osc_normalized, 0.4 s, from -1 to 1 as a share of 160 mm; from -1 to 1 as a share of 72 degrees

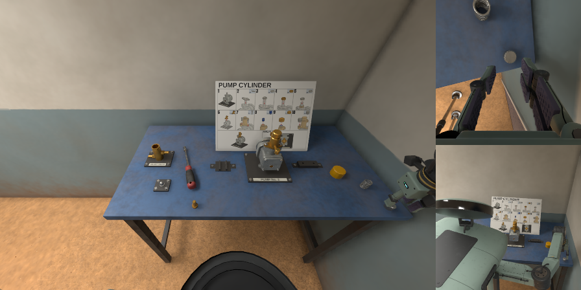R 627 -439 67, 19 -23 -96, 11 -96 25, 40. Base. Camera 235 24 533, 70 21 -69, 29 -96 0

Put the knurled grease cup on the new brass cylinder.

[0.081, -0.047, -0.051, 0.025, 0.178, 0.360, 0.34, 0.000, 0.000, 0.000]
